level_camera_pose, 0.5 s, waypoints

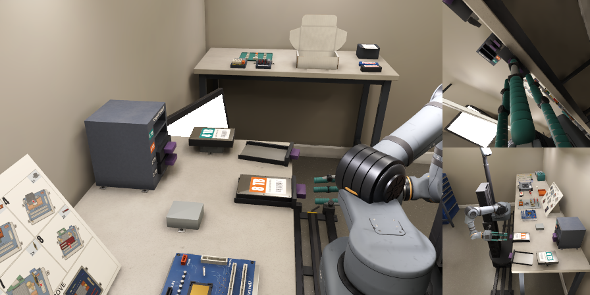R 260 566 848, -98 12 15, 12 99 -1, 48. Base. Camera 592, 0 45 89, 100 1 0
R565641462402512515512599499048 B500500500

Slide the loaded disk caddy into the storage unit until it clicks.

R559645463401501516501600501048
